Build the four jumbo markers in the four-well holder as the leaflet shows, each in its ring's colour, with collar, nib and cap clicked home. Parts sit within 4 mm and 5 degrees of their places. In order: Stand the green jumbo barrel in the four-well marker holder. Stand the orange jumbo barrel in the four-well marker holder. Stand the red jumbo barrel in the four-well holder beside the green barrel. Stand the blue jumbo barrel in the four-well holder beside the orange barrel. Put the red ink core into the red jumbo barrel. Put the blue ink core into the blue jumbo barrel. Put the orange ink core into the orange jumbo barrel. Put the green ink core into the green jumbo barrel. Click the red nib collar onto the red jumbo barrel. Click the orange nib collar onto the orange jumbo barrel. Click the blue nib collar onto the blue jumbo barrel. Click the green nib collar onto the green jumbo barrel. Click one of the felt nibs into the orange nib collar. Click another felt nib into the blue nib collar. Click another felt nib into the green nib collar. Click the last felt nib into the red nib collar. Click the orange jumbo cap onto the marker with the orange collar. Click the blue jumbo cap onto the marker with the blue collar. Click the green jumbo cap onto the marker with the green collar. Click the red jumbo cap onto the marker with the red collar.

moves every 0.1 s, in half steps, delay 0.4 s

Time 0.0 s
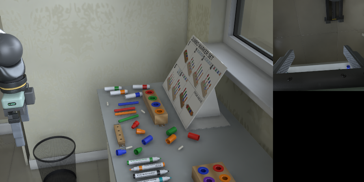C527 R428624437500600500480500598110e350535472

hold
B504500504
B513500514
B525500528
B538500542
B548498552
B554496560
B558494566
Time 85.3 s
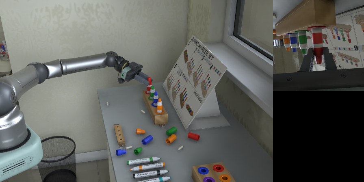C527 R518665597580531448555500584021e390646587

hold
R499500502500500500514
hold
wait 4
R496494502
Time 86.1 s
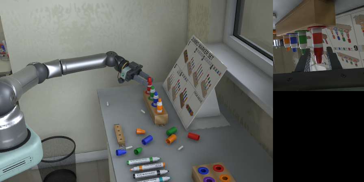C527 R518665598580531448555500584035e390646587

R490486502504502501500
R484470497519508502500
R480458489535518505500
R481458479546528506500
R485466470555536505500
R490472458556544507500
R490478451553546507500
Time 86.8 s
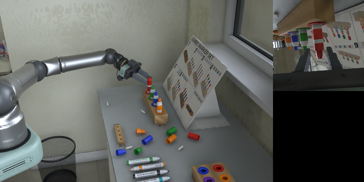C527 R516662598578535448557495582035e389642588

R492482443551550507500
R493486435547552509500
R496494428542556511500
R496500425540558511500e555460485
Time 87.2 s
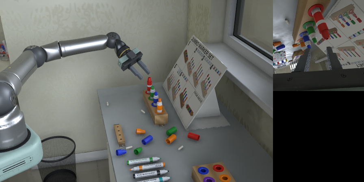C527 R512654591562559448577470556035e392625589

R497508421535560510500e559468483
R498514419531562512500e566468478
R500520420526564516500e574476475
R500526420522564518500e579486471
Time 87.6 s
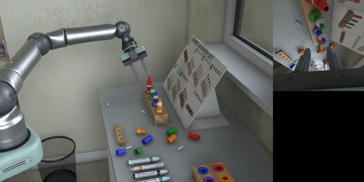C527 R511651579540578452591462515035e401611587

R499534425519566518500e582496468
R499540428515566520500
R500544433510566523500
R499548440506566525500
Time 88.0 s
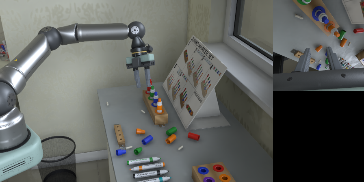C527 R510653561512592463589473462035e415605582

R497554446502564527500e585506445
R498558452499560527500e582492435
R498560460497548523500e569492440
R495558471496534517500e548504456
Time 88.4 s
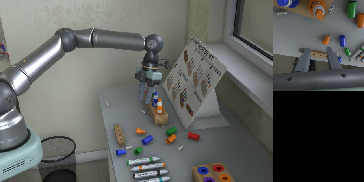C527 R510662543478595479555494417035e434605574

R495540483498518509500e523514480
R498520493
hold
hold
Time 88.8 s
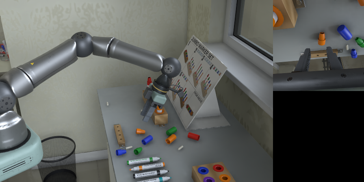C527 R509675532453588494513501401035e452605561

hold
R494512501
R487522500500498500500
R484526500
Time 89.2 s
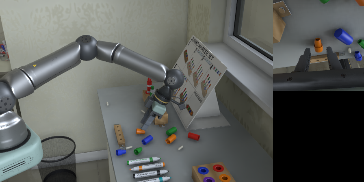C527 R508681530450586497505500400035e455607558

R486524499
R490520500
R493514499
R496508499
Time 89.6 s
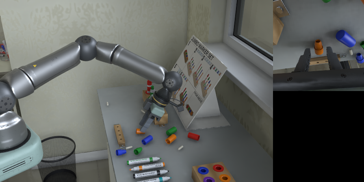C527 R507684530450586497506500400035e454608559

R497504500
hold
hold
R500500500500500500465
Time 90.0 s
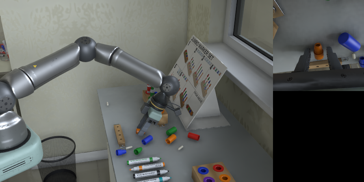C527 R505688530450586497506500400035e453610561

hold
hold
hold
hold
hold
